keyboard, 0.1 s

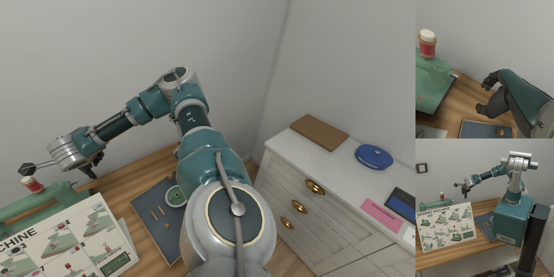R -412 511 382, -4 100 4, -49 -5 87, 40, tips 15 19 124, 23 75 125, 6 74 125, -10 40 66, -22 39 60. Base. Head -80 43. Camera 754, 0 68 73, 100 0 0

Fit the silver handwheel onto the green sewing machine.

> d21 f10 w3
